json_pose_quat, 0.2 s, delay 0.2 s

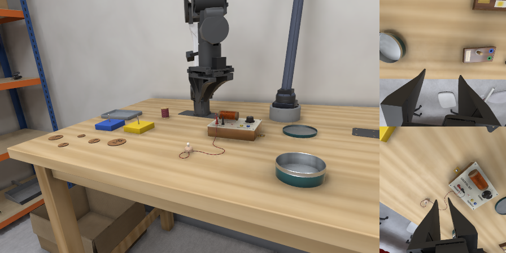R 281 -160 939, 2 -1 -100, -90 43 -3, 24. L 399 297 932, -1 -1 -100, 8 100 -1, 75. Camera 846 196 1077, -77 -55 -31, -56 82 -7
{"right": {"position": [0.281, -0.160, 0.939], "rotation": [0.007, -0.532, 0.847, -0.013], "gripper": 0.024}, "left": {"position": [0.399, 0.297, 0.932], "rotation": [0.006, -0.041, -0.999, 0.003], "gripper": 0.075}}

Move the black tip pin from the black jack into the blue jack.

{"right": {"position": [0.254, -0.129, 0.928], "rotation": [0.009, -0.639, 0.769, -0.014], "gripper": 0.014}}
